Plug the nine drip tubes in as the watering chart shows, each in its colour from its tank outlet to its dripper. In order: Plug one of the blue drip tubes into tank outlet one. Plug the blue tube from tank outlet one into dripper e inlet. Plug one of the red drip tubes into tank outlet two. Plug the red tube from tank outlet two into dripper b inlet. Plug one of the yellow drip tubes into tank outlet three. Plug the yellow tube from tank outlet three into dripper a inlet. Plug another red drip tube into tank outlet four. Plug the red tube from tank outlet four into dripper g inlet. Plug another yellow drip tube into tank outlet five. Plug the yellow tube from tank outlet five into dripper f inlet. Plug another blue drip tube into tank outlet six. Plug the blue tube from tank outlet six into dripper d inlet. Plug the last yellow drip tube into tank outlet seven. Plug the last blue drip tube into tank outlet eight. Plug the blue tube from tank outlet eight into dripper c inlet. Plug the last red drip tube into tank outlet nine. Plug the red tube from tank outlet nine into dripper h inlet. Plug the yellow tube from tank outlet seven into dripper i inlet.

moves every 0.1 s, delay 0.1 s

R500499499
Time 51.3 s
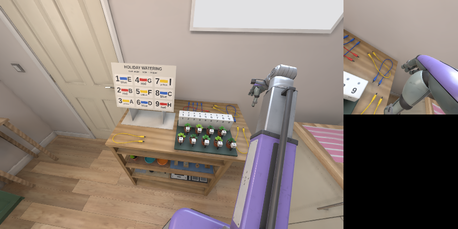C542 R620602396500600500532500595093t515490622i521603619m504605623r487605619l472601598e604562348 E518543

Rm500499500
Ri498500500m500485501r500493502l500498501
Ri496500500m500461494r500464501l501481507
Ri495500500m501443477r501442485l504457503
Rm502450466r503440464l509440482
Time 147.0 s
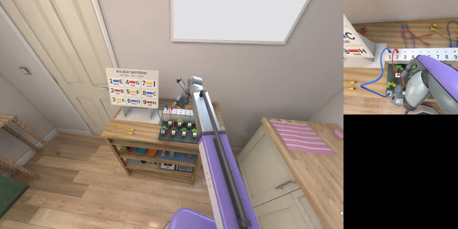C542 R503628409432569474535561571008t518528604i518567605m506536587r492532578l482533571e533585375 E518543

R492528465496518493500
R491535465497518493500
R491542465498518493500
R491546467499517494500
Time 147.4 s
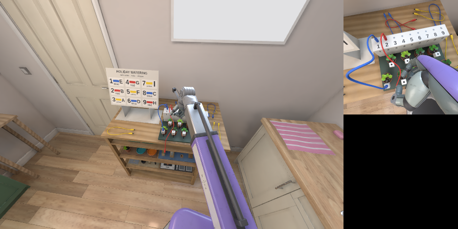C542 R499642394434574489559560554008t518528604i518567605m506536587r492532578l482533571e521596356 E518543

R492548468499515494500
R493550470500514494500
R493551471501513494500
R493551471501511494500
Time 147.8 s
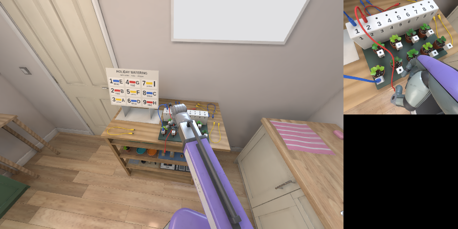C542 R496659384438579501572556541008t518528604i518567605m506536587r492532578l482533571e516608345 E518543

R492551471501510494500
R492550471501509494500
R493550471502509494500
R493550471502508494500
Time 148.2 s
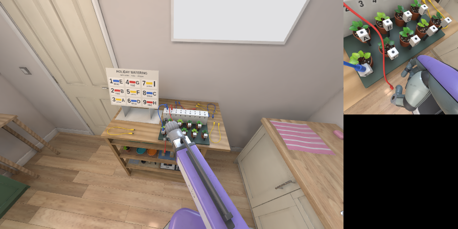C542 R493680374446583511581549531008t518528604i518567605m506536587r492532578l482533571e508624333 E518543

R493549472502506494500
R494541477502504495500
R496531482502503496500
R498517490
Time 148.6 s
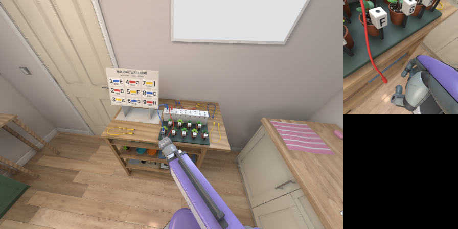C542 R490701363454587519588541525008t518528604i518567605m506536587r492532578l482533571e501642321 E518543

R500507496500501499500
hold
hold
hold
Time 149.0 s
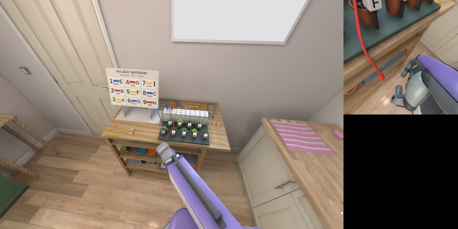C542 R490704361456587520589540524008t518528604i518567605m506536587r492532578l482533571e500644320 E518543

hold
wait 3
R496511514499500499500
R493520525498499498500
R494518522
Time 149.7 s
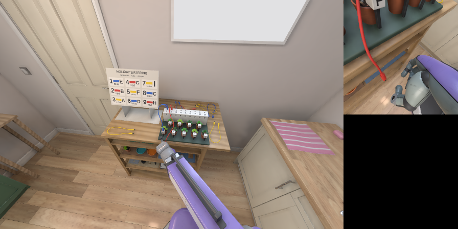C542 R488708366457588518589539523008t518528604i518567605m506536587r492532578l482533571e498647326 E518543

R498507509499500500500
hold
hold
hold
